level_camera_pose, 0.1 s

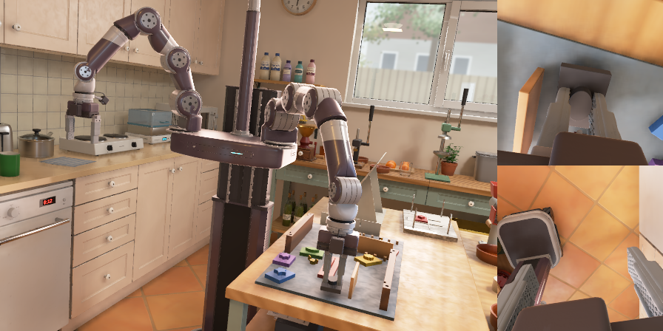R -550 223 1464, 0 100 0, -93 0 36, 94. L 255 441 1002, 0 100 -1, -96 0 28, 23. Base. Camera 486, 2 18 98, 100 -10 0
R363556616500600500407500536094 L564610501500600499404500528023 B500500500

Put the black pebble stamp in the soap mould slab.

L564600501500600499404500528000
